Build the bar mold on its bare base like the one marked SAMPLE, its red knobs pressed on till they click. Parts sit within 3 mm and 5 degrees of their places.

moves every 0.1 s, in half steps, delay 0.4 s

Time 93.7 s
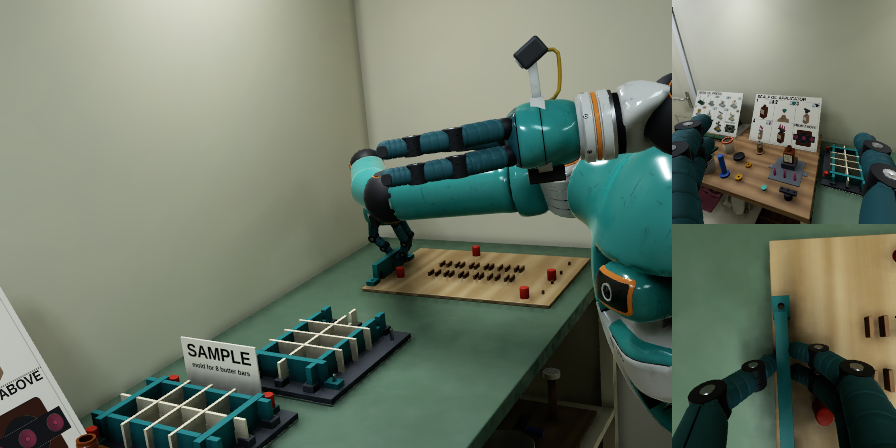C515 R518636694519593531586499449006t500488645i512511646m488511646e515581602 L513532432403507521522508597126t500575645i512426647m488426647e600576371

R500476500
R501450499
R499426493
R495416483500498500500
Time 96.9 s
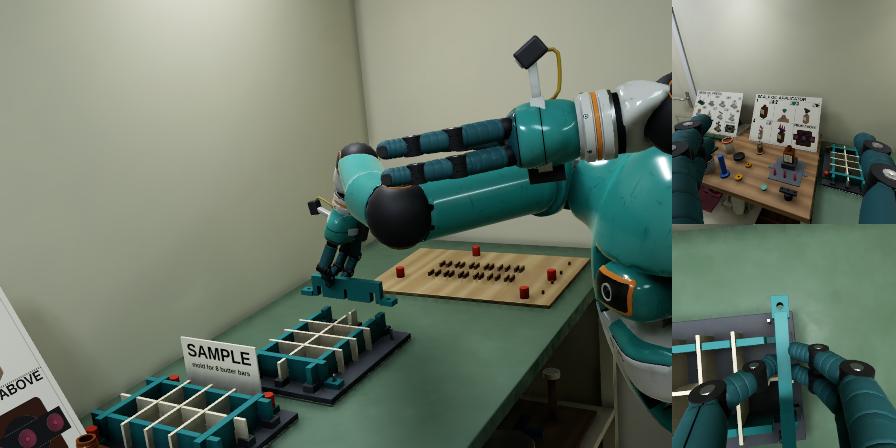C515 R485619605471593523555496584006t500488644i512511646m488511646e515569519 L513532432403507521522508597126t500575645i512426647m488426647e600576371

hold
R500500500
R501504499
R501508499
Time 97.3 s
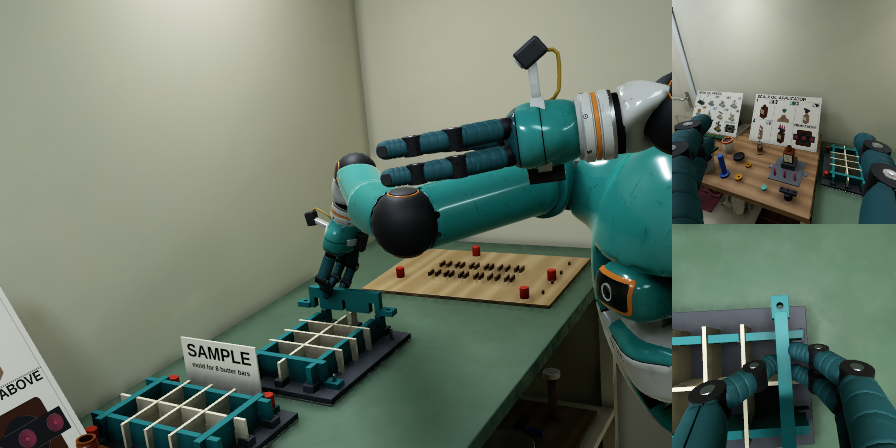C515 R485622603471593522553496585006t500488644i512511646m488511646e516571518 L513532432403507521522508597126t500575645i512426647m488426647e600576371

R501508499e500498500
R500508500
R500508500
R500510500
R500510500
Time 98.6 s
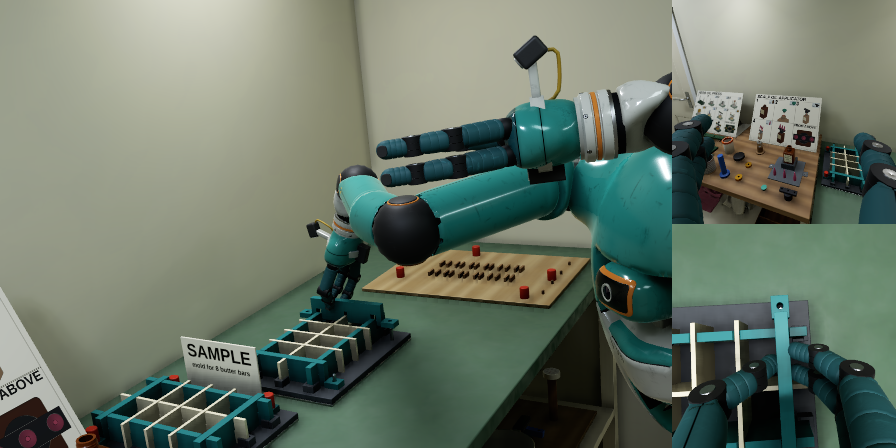C515 R485628603471593522553496585006t500488644i512511646m488511646e516574518 L513532432403507521522508597126t500575645i512426647m488426647e600576371

R500512500
R500512500
R500512500
R501510499
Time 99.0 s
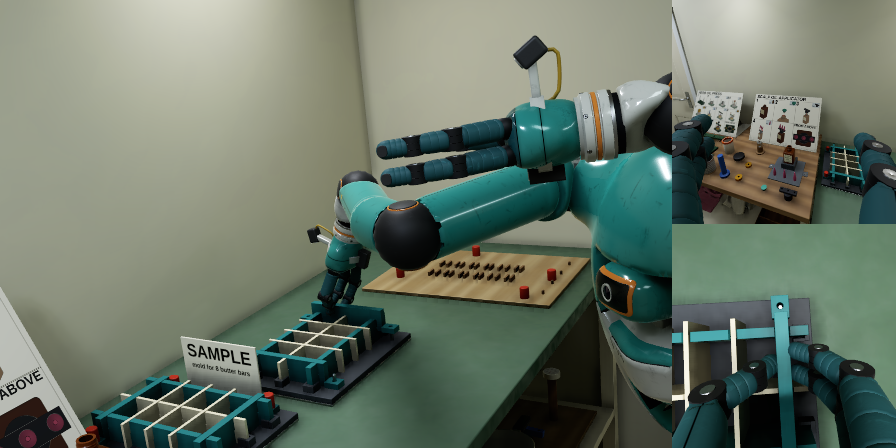C515 R485630603471593522553496584006t500488644i512511646m488511646e516576518 L513532432403507521522508597126t500575645i512426647m488426647e600576371

R500510500
R500508500
hold
hold
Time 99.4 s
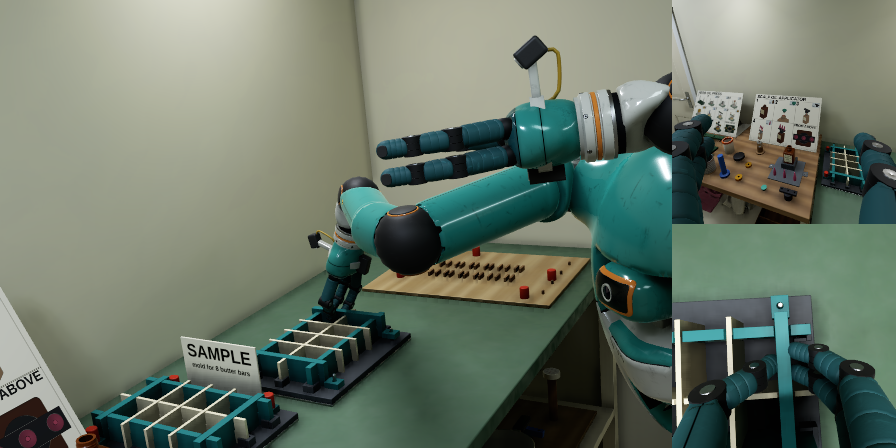C515 R485633603472593522553496585006t500488644i512511646m488511646e516578518 L513532432403507521522508597126t500575645i512426647m488426647e600576371

R500502500t500515493i500487495m500487495
Rt500504499i500497499m500497499
Rt500499500i500501500m500501500
R500504500t500498500i500502500m500502500
Rt500498500i500502500m500502500
hold
R500496500t500497500i500503500m500503500
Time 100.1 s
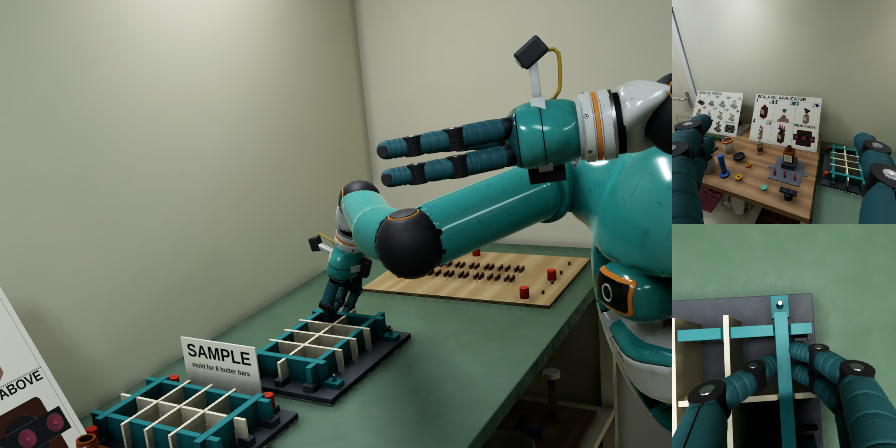C515 R485634603471593522553496585008t500487645i512512647m488512647e516579518 L513532432403507521522508597126t500575645i512426647m488426647e600576371

R500474500e497478500
R501450504i500503500m500503500e494462503
R512436524499504501500t500498500i500503500m500503500e484454521
R523438550496510501500e472452546
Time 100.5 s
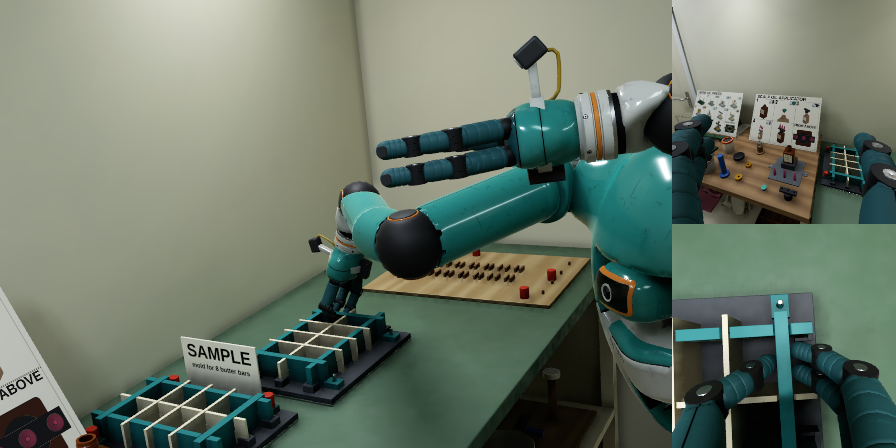C515 R485634603472593522553496585013t500484645i512514647m488515647e516579518 L513532432403507521522508597126t500575645i512426647m488426647e600576371

R534462575493516501500
R540486593490520501500t500499500
R544500600489522503500
R545500601490522504500
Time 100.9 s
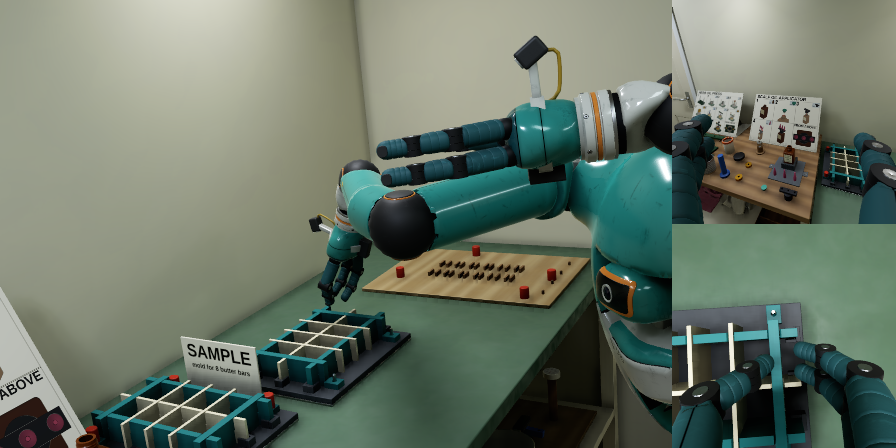C515 R488622608472593522556498583019t500482645i512518647m488518647e513570522 L513532432403507521522508597126t500575645i512426647m488426647e600576371

R547500600494524503500
R545500598500526500500e487496593
R545500598501526499500
R542498595497524497500
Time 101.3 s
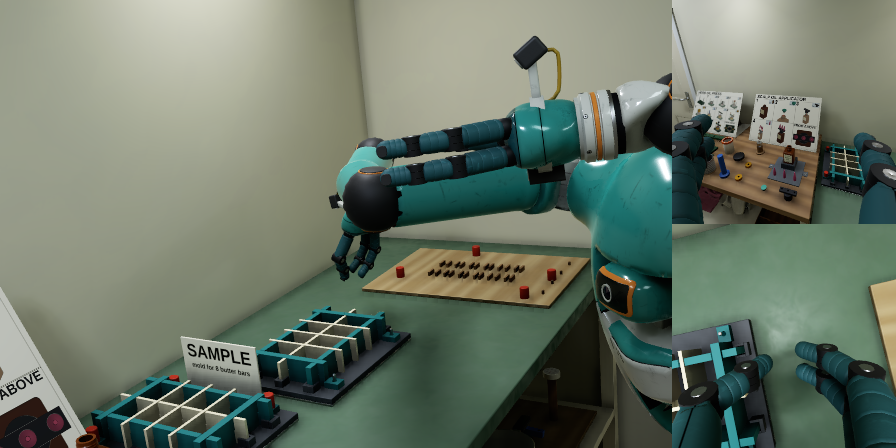C515 R497620629473594519568505573020t500481645i512518647m488518647e505566544 L513532432403507521522508597126t500575645i512426647m488426647e600576371

R540500590489522491500
R537500584482522484500
R534498581478522480500
R533500580478522480500
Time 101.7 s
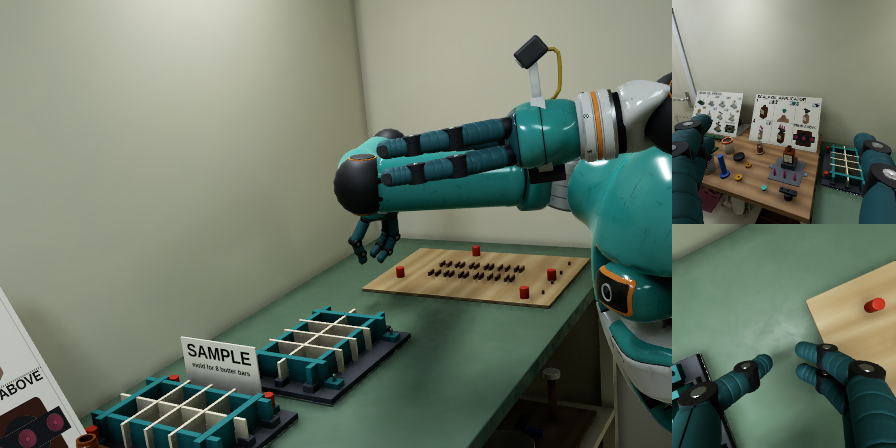C515 R506620650478595522581505559021t500481645i512518647m488518647e503566565 L513532432403507521522508597126t500575645i512426647m488426647e600576371

R531510573480520483500
R526524561483516486500
R516538543490508493500
R510548524
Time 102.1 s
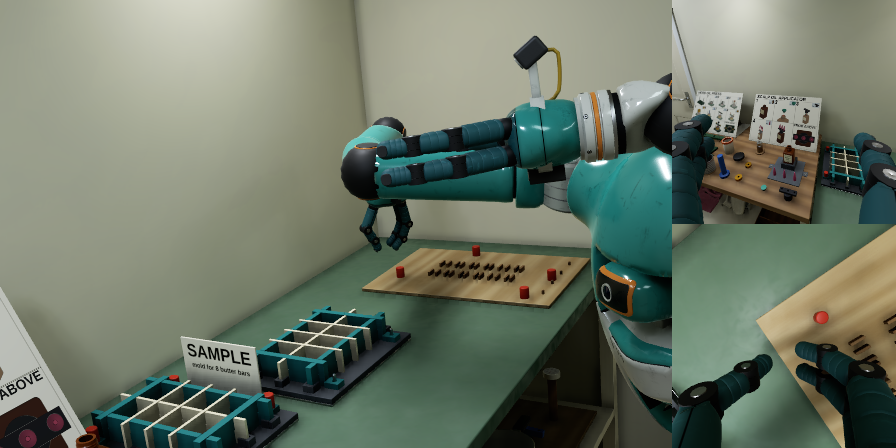C515 R514621667493599509590502544021t500481645i512518647m488518647e508565589 L513532432403507521522508597126t500575645i512426647m488426647e600576371

R504544510
R500532503
R497518500
hold
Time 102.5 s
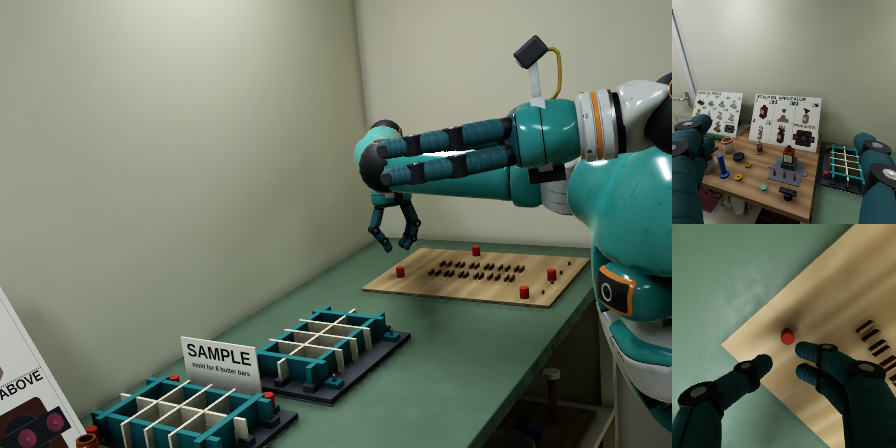C515 R519628677501600500593499537021t500481645i512518647m488518647e515569603 L513532432403507521522508597126t500575645i512426647m488426647e600576371

R500500500
hold
R500500500
R497508500
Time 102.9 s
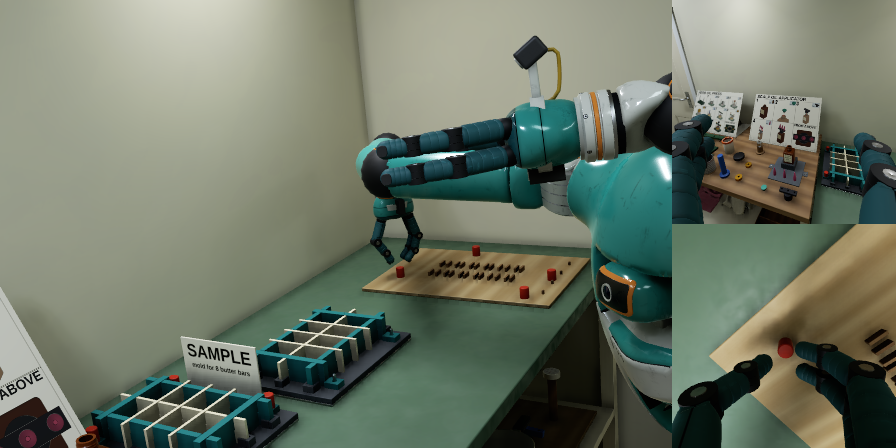C515 R519633677500600501593499538021t500481645i512518647m488518647e515571603 L513532432403507521522508597126t500575645i512426647m488426647e600576371

R497518500
R499526501
R499530501
R500526500
R500516500
hold
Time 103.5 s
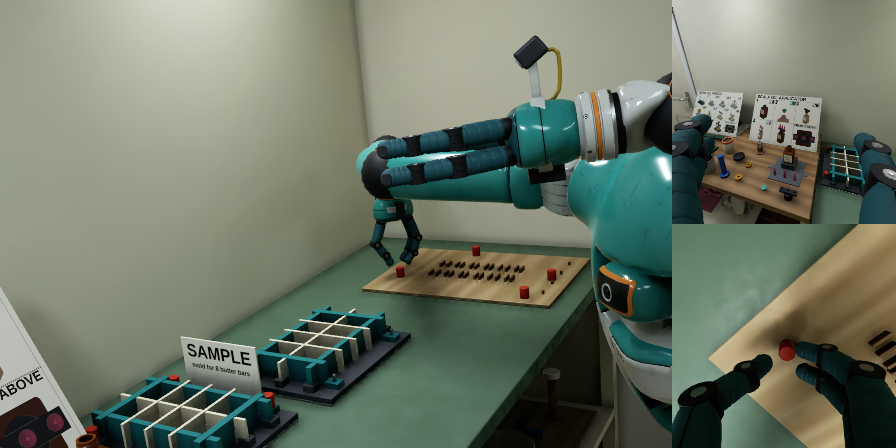C515 R518635677500600501593499538021t500481645i512518647m488518647e515572603 L513532432403507521522508597126t500575645i512426647m488426647e600576371

hold
hold
Rt500504500i500495500m500495500
hold
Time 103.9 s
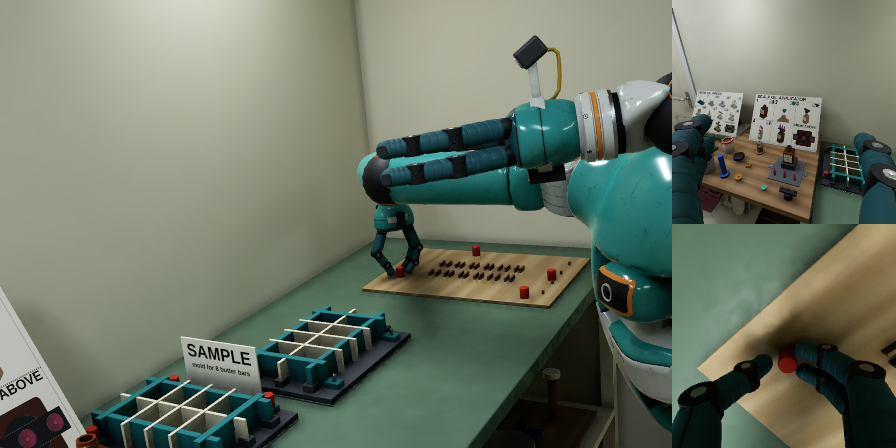C515 R518640677500600501593499538021t500481645i512518647m488518647e515574603 L513532432403507521522508597126t500575645i512426647m488426647e600576371

Rt500504500i500495500m500495500
Rt500504500i500495500m500494500
Rt500504500i500495500m500494500
Rt500499500i500499500m500499500
Rt500509496i500493497m500493497
Rt500518491i500486493m500486493
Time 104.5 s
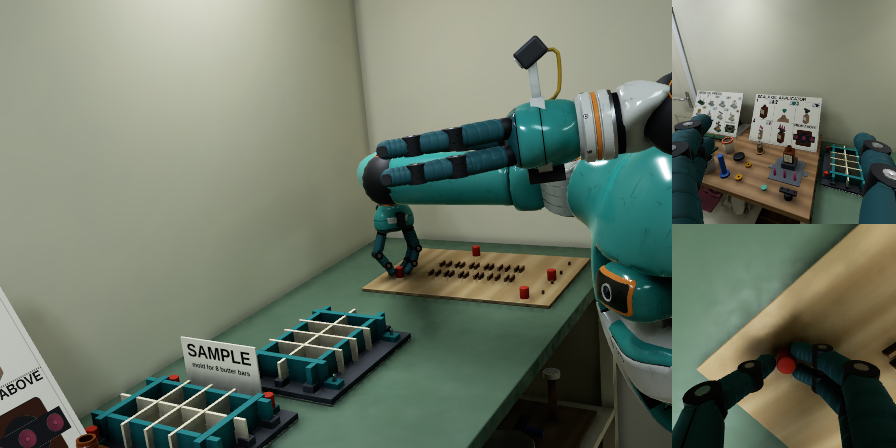C515 R518640677500600501593499538012t500485645i512514647m488514647e515574603 L513532432403507521522508597126t500575645i512426647m488426647e600576371

Rt500525487i500482491m500481491
Rt500523488m500482491
Ri500483492m500481491
Ri500482492
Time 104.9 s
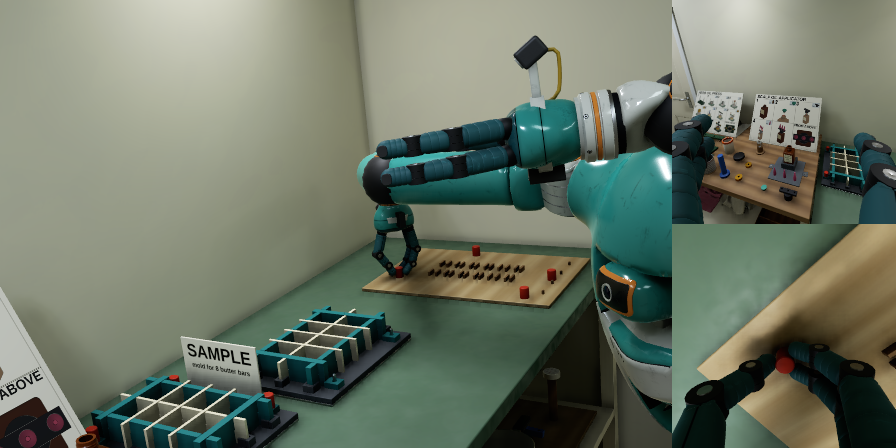C515 R518640677500600501593499538008t500486645i512511646m488511647e515574603 L513532432403507521522508597126t500575645i512426647m488426647e600576371

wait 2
R500478500
R500452497
R497428491
R489420480500498500500
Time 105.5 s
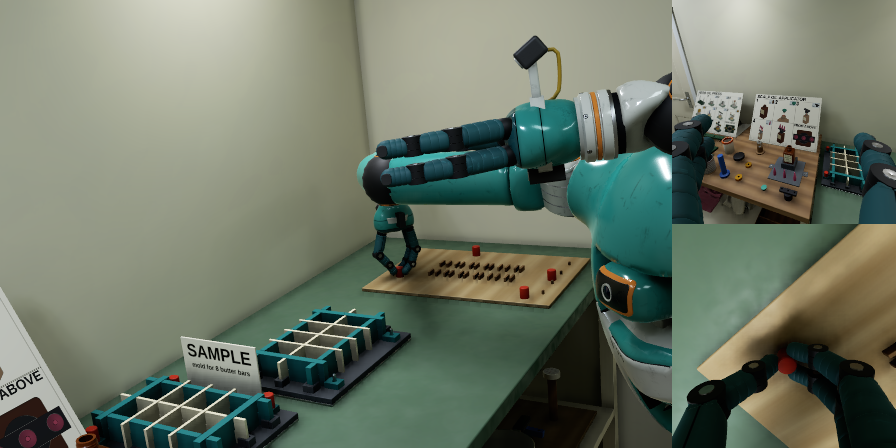C515 R518640677500600501593499538005t500488644i512510646m488511646e515574603 L513532432403507521522508597126t500575645i512426647m488426647e600576371

R470442454500488500500
R452474427499478499500
R442492414499474499500
R441498413499474499500
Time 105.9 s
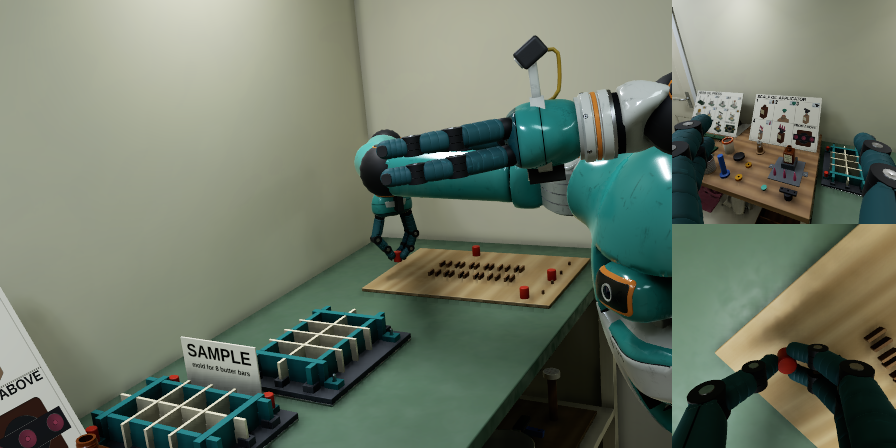C515 R517626675500600501592500538005t500488644i512510646m488511646e514567601 L513532432403507521522508597126t500575645i512426647m488426647e600576371

R442500414500474500500
R443502413500474500500
R442502411499474499500
R442500411499474499500
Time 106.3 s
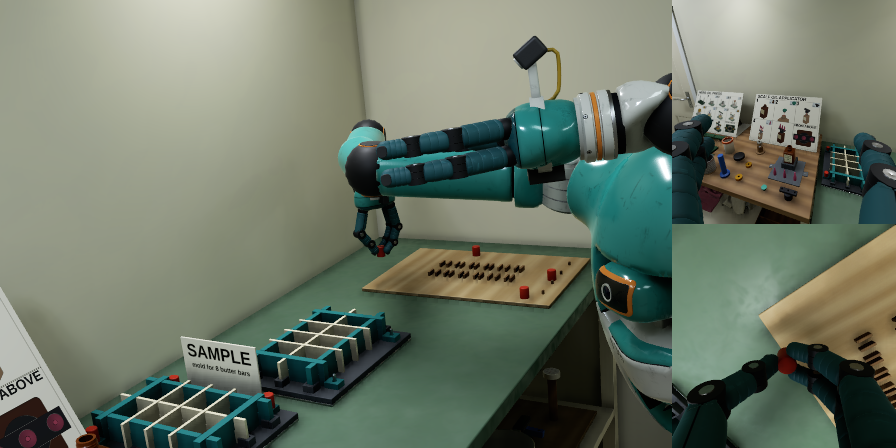C515 R506622658500600501584499554005t500488644i512510646m488511646e507565584 L513532432403507521522508597126t500575645i512426647m488426647e600576371

R442500411499474499500
R441500413500474500500
R442500414499476501500
R442500411497476500500
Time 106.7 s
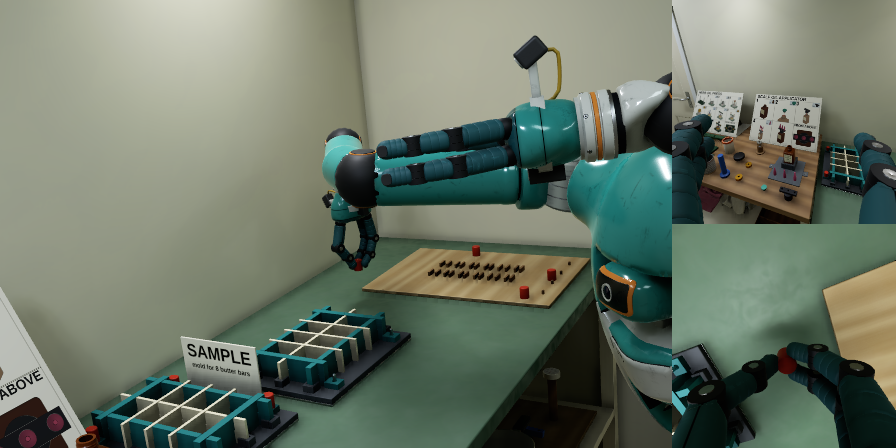C515 R493623639500600501572499569005t500488644i512510646m488510646e504565566 L513532432403507521522508597126t500575645i512426647m488426647e600576371

R442500411499474499500
R442500411500474500500
R442500414499474501500
R442500414499474501500
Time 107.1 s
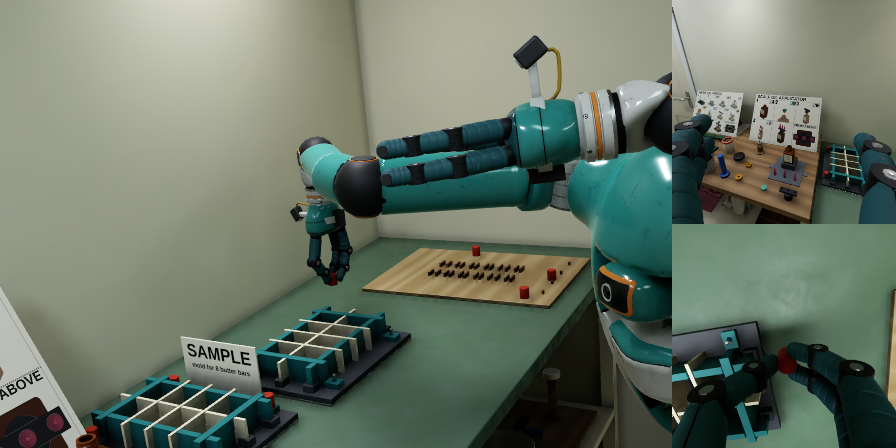C515 R481622621500600501558499581005t500488644i512510646m488510646e504565550 L513532432403507521522508597126t500575645i512426647m488426647e600576371

R442500411500474500500
R443500413500474500500
R443500413500474500500
R443500416499476501500
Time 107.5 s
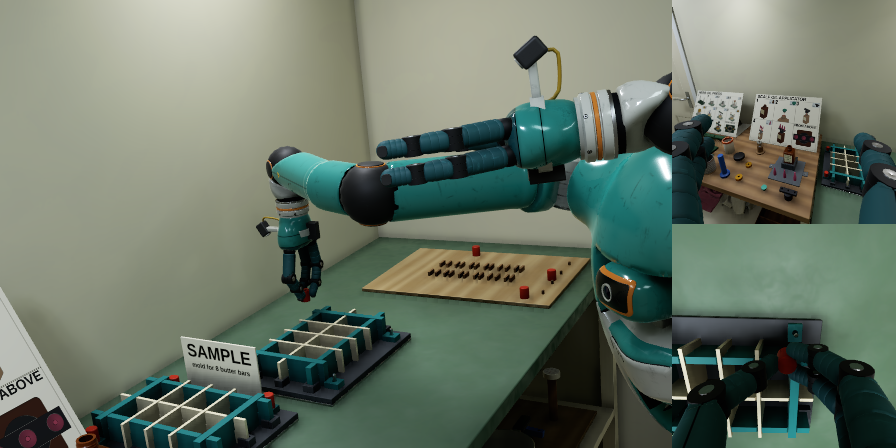C515 R468622602500600501541499591005t500488644i512510646m488510646e507565539 L513532432403507521522508597126t500575645i512426647m488426647e600576371

R446502419499476501500
R453504429500480500500
R464516443500484500500
R475528463499490501500
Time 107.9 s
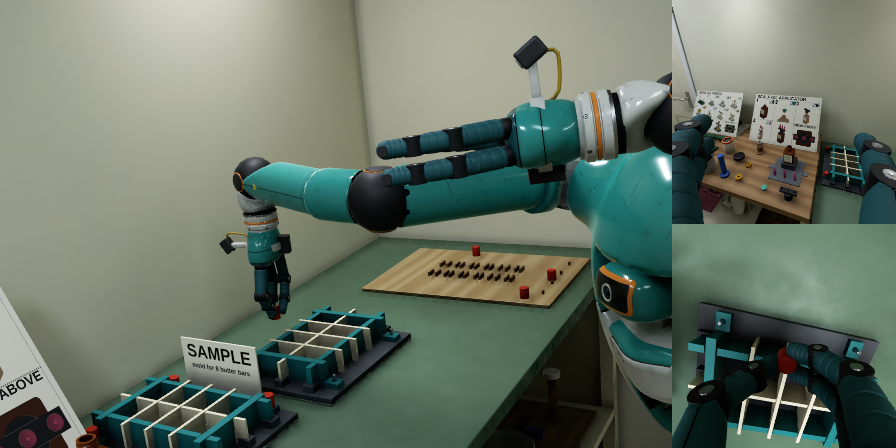C515 R456623583500600501523499597005t500488644i512510646m488510646e509566532 L513532432403507521522508597126t500575645i512426647m488426647e600576371

R486532480
R494528491
R499516499
hold
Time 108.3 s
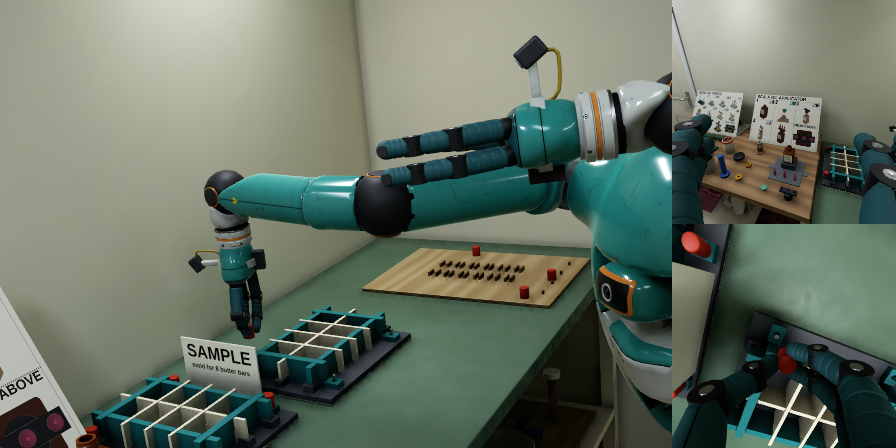C515 R448626571500600501511499599005t500488644i512510646m488510646e509568530 L513532432403507521522508597126t500575645i512426647m488426647e600576371

hold
hold
R500502500503500500500
R497508500507500499500
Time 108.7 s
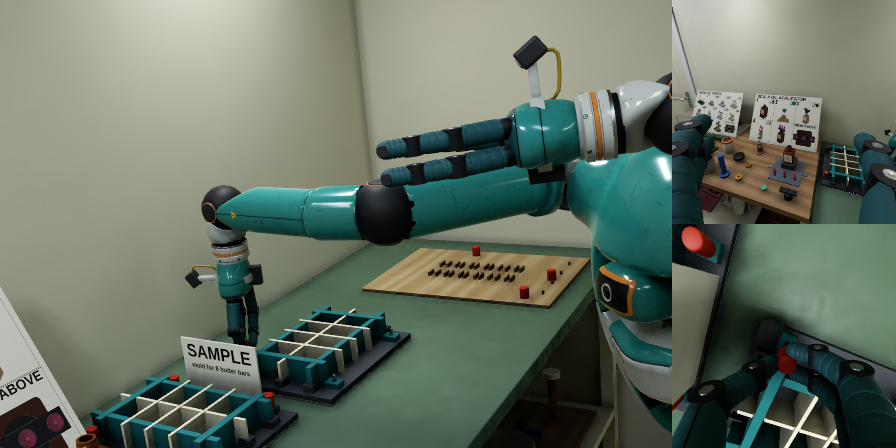C515 R447630570500600500511500599005t500488644i512510646m488510646e509570530 L513532432403507521522508597126t500575645i512426647m488426647e600576371

R497510500511500497500
R499512499
R500510500503500500500
R500510500
R500510500
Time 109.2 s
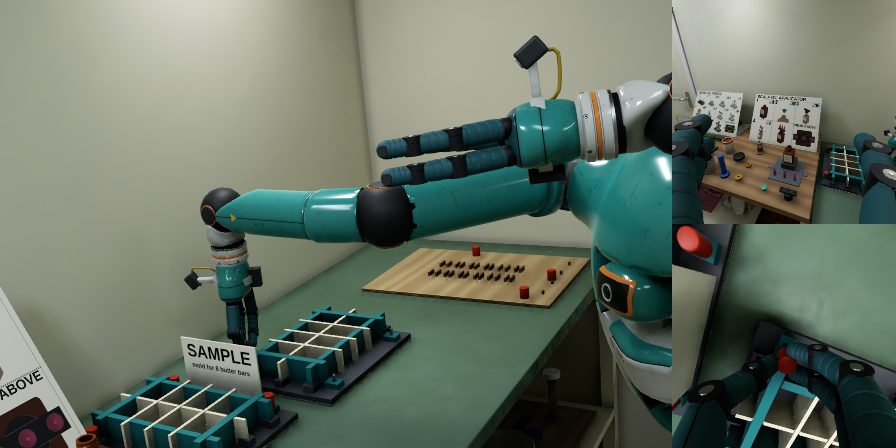C515 R447631570501600505511495599005t500488644i512510646m488510646e510571529 L513532432403507521522508597126t500575645i512426647m488426647e600576371

R500510500
R500510500
R500508500
hold
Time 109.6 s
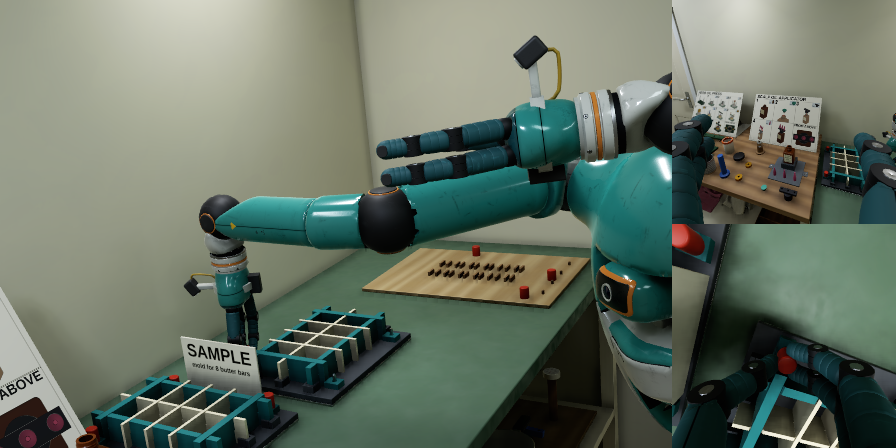C515 R447633570501600506511494599005t500488644i512510646m488510646e510573529 L513532432403507521522508597126t500575645i512426647m488426647e600576371

hold
R500506500
R500514500
R500516500
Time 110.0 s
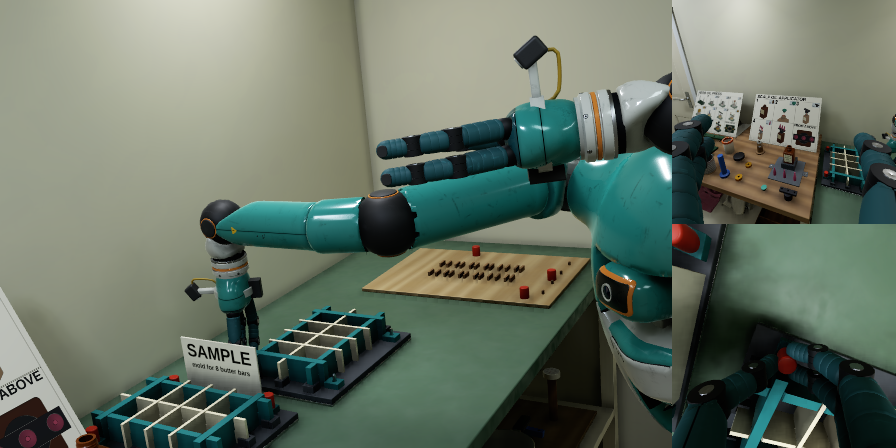C515 R447635570501600506511494599005t500488644i512510646m488510646e510574529 L513532432403507521522508597126t500575645i512426647m488426647e600576371

R500516500
R500518500
R500514500
R500504500t500520490m500481491
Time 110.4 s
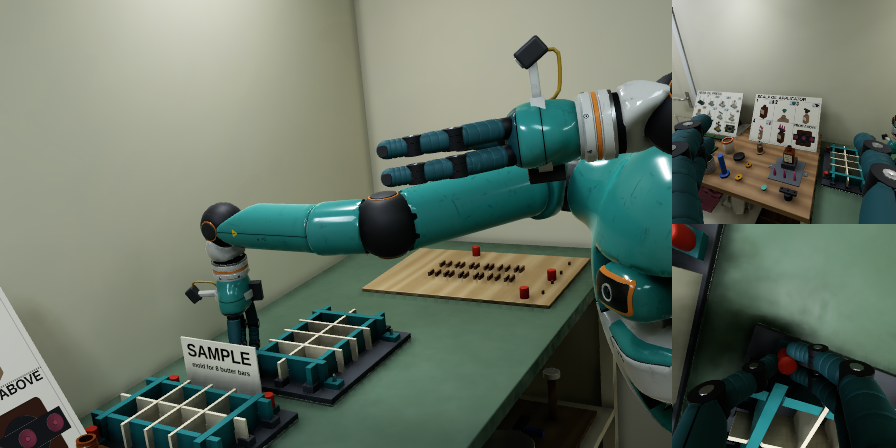C515 R447636570500600506511494599005t500488644i512511646m488510646e510574529 L513532432403507521522508597126t500575645i512426647m488426647e600576371

R500492500
R500492500
hold
hold
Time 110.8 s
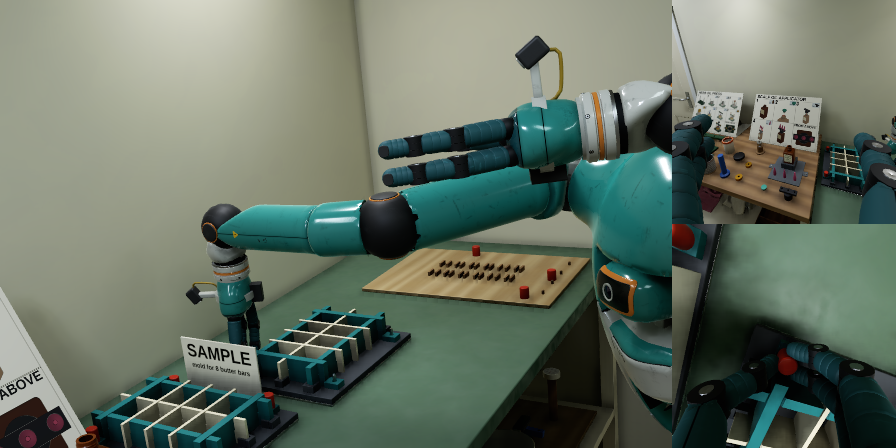C515 R447636570500600506511494599005t500488644i512511646m488510646e510575529 L513532432403507521522508597126t500575645i512426647m488426647e600576371

hold
R500496500t500516492i500486494m500486493
R500498500t500506498i500495498m500495498
Rt500499500i500501500m500501500
Rt500498500i500502500m500502500
R500500500t500497500i500503500m500502500
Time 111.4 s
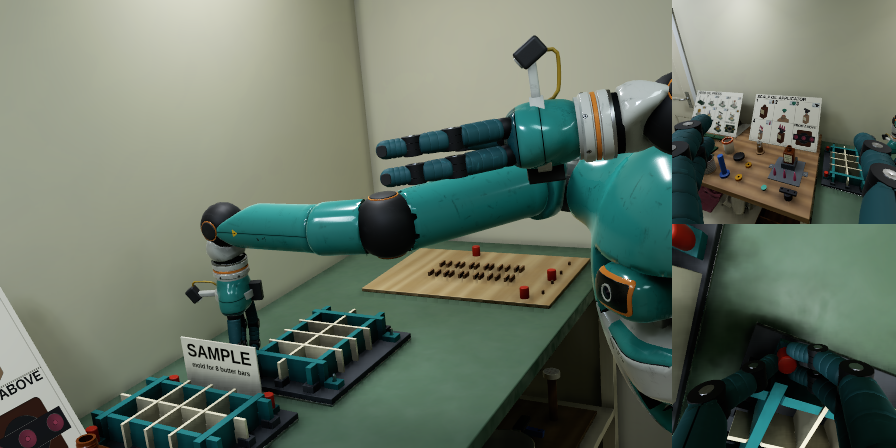C515 R447636570501600506511494599007t500487645i512511646m488511647e510574529 L513532432403507521522508597126t500575645i512426647m488426647e600576371

Rm500502499
Ri500502500
R500498500i500502500m500502500
R500478500m500502500
R501452501t500499500i500503500m500503500
R513432513500502503500t500498500
R528430529500506506500t500498500
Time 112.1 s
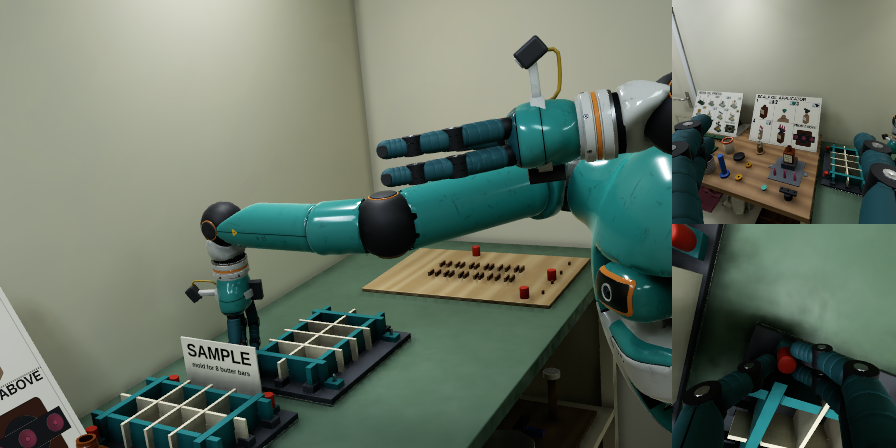C515 R447636570501600506511494599014t500484645i512515647m488515646e510574529 L513532432403507521522508597126t500575645i512426647m488426647e600576371

R547452552501514510500t500498500
R563482570501520513500t500498501i500501500
R571498579501522516500
R571502579501522516500m500501500
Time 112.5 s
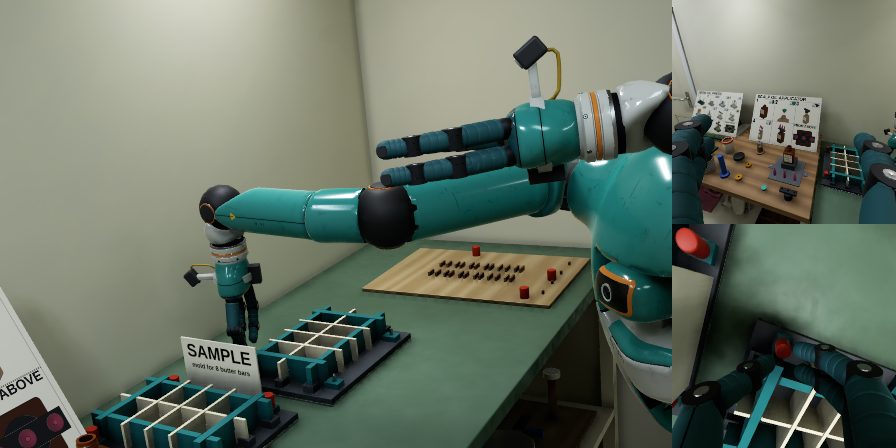C515 R448625572499600506512494599018t500483645i512517647m488517646e511567527 L513532432403507521522508597126t500575645i512426647m488426647e600576371

R572502577501524516500
R574502579501524516500
R572500580501522516500e490490521
R572500580501522516500e487488529
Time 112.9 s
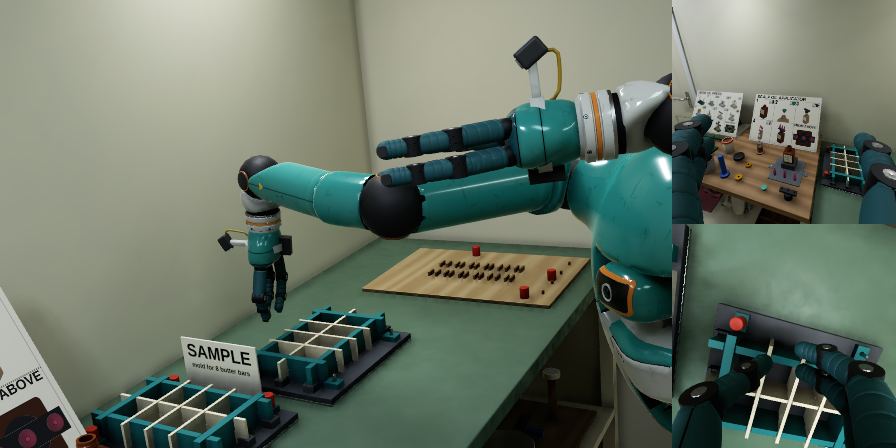C515 R462620587489599508527496596020t500480646i512518647m488518646e512566524 L513532432403507521522508597126t500575645i512426647m488426647e600576371

R571500579501524516500e484492538
R571502579501524516500e481496546
R572502580501524510500e479498553
R571500579503524503500e481498563
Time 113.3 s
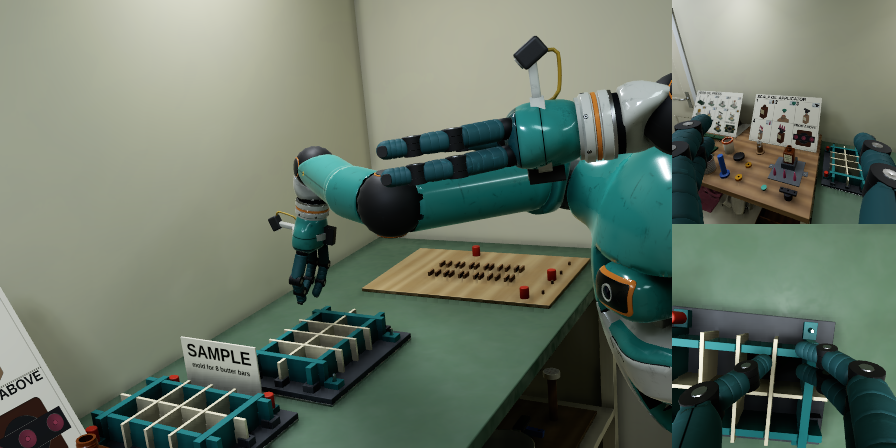C515 R477620604478597511543500590021t500480646i512518647m488519646e511564528 L513532432403507521522508597126t500575645i512426647m488426647e600576371

R569500580503522500500
R571500579501522499500
R571500579501524499500
R570500577501524499500
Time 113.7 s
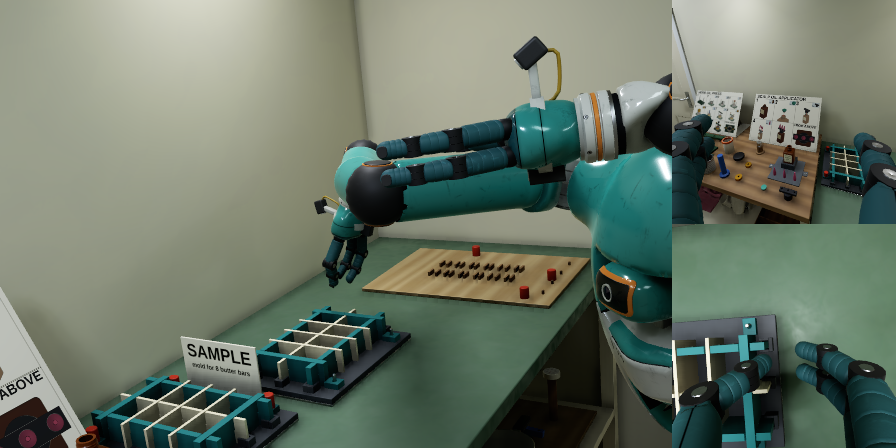C515 R492620621472595516558504581021t500480646i512518647m488519646e506563540 L513532432403507521522508597126t500575645i512426647m488426647e600576371

R568500579501524499500
R568500579500524497500e500496586
R569500580497524497500
R569498580493524496500
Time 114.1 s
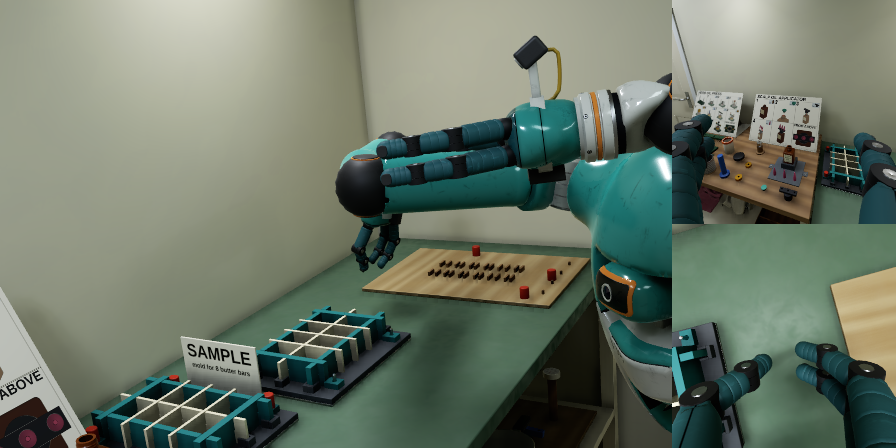C515 R508621638475595521571503570021t500480646i512518647m488519646e504564556 L513532432403507521522508597126t500575645i512426647m488426647e600576371

R569498580490524493500
R569500580487524493500
R569500580486524494500
R571498579486524494500
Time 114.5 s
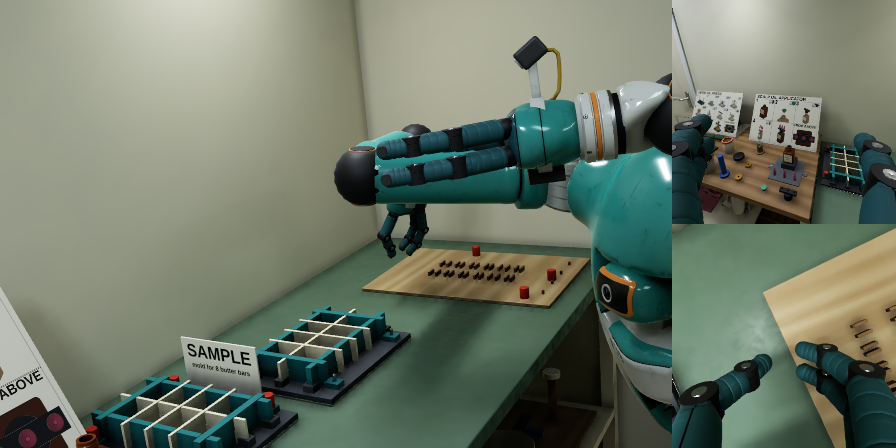C515 R523620655481595524583502556021t500480646i512518647m488519646e505564577 L513532432403507521522508597126t500575645i512426647m488426647e600576371

R571498579487524493500
R569498580487524493500
R568500582487524493500
R568502579487524493500
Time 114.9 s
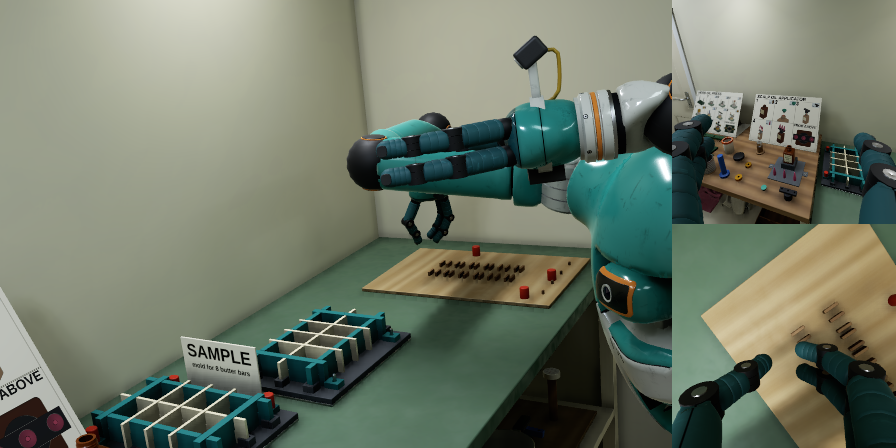C515 R538620672490598516591503540021t500480646i512518647m488519646e513563599 L513532432403507521522508597126t500575645i512426647m488426647e600576371

R561510572489522494500
R551522562490518496500
R535536542
R517544523
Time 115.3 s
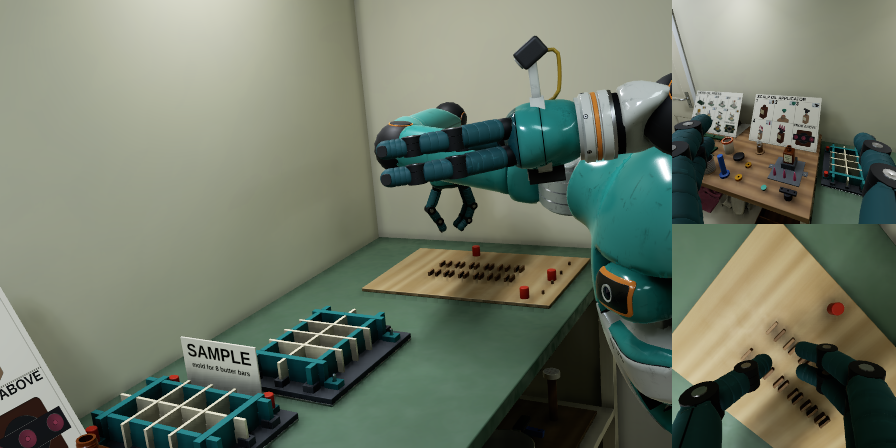C515 R553621689498600507597501523021t500480646i512518647m488519646e529561620 L513532432403507521522508597126t500575645i512426647m488426647e600576371

R503542509
R500530503
R497516500
R500506500
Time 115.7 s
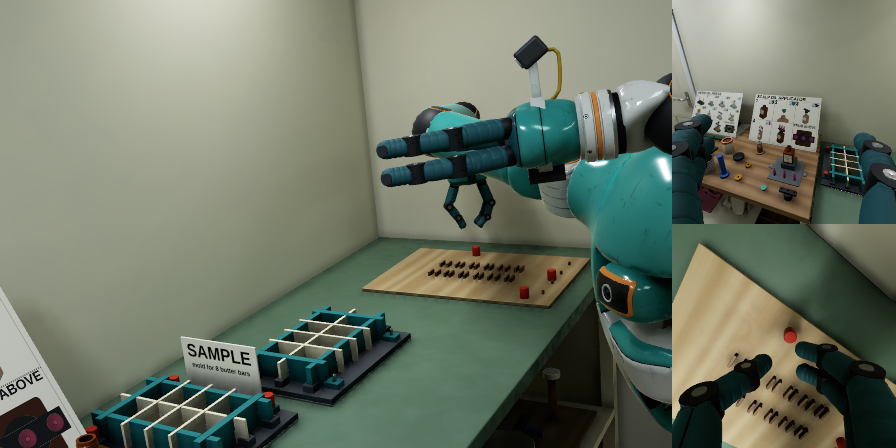C515 R563627700501600500599499513021t500480646i512518647m488519646e543559630 L513532432403507521522508597126t500575645i512426647m488426647e600576371

hold
R500500500500502500500
hold
R500500500500500500500
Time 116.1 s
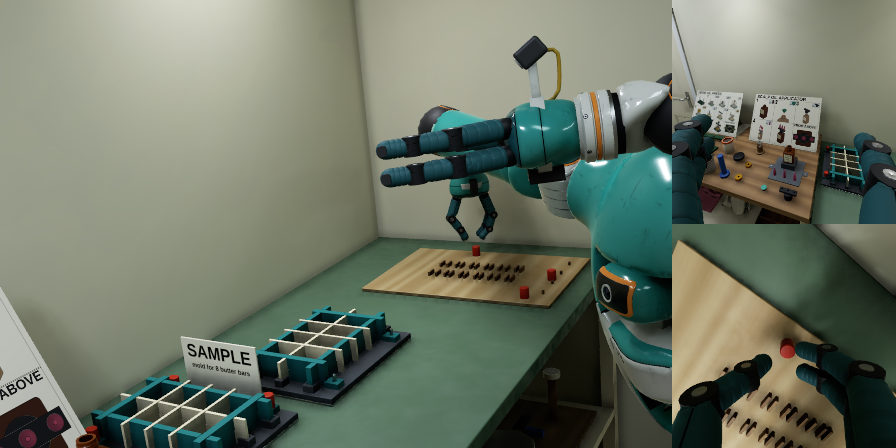C515 R563632701501600501599499513021t500480646i512518647m488519646e544560630 L513532432403507521522508597126t500575645i512426647m488426647e600576371

R500502500
R501512499
R501522499497502500500
R501528499
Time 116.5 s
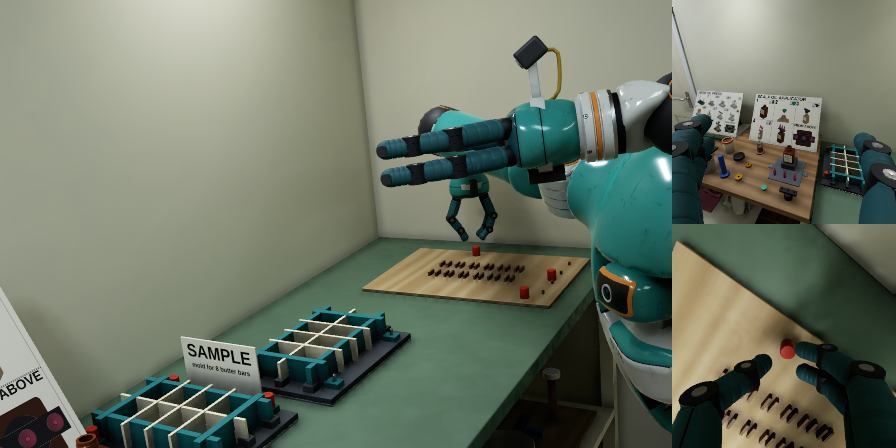C515 R563632701501600501599499512021t500480646i512518647m488519646e544560630 L513532432403507521522508597126t500575645i512426647m488426647e600576371

R501530501e514494506
R500526500e517484506
R500516500e520480506
R500508500e511488503
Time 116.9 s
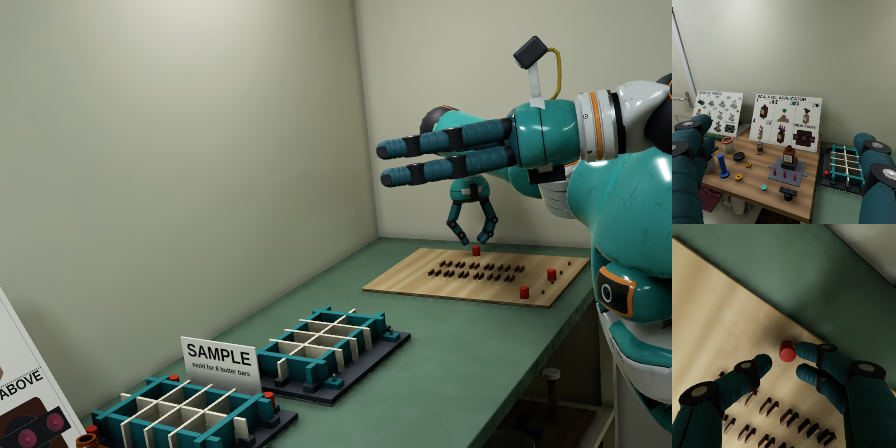C515 R564636701501600499599499511021t500480646i512518647m488519646e545560631 L513532432403507521522508597126t500575645i512426647m488426647e600576371

hold
hold
hold
Rt500505500i500496500m500497501
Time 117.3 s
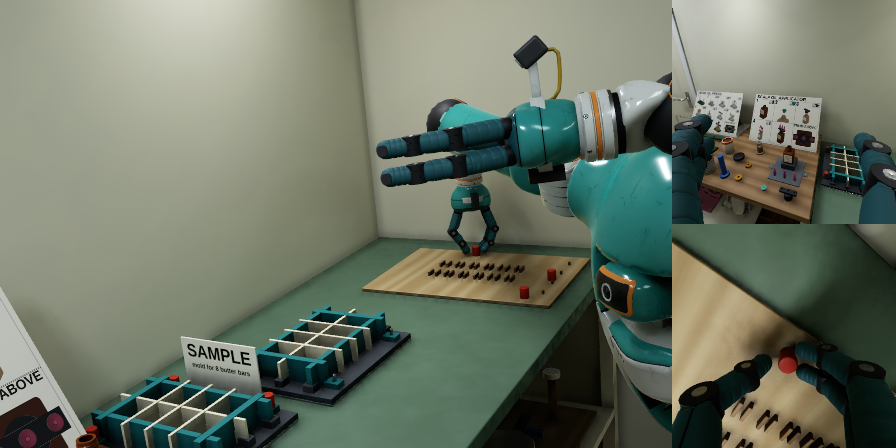C515 R563640701501600499599499512021t500480646i512518647m488519646e549557633 L513533432403507521522508597126t500575645i512426647m488426647e600576371

Rt500506500i500495500m500496501
Rt500506500i500495500m500495500
Rt500506500i500495500m500494500
Rt500506500i500495500m500494500
Rt500502499i500499499m500498499
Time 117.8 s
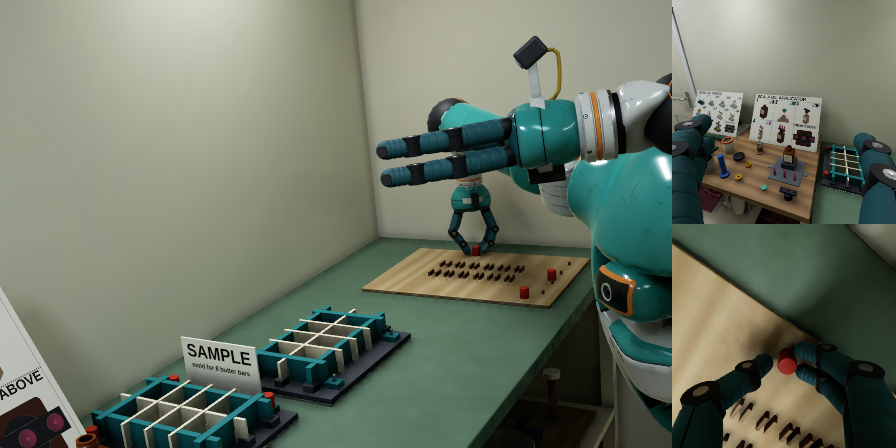C515 R564640701501600499599499512015t500484646i512516647m488517647e549557633 L513532432403507521522508597126t500575645i512426647m488426647e600576371

Rt500510495i500493497m500492496
R500502500t500519490i500486494m500485493
Rt500526485i500481491m500480490
Rt500524487m500480491
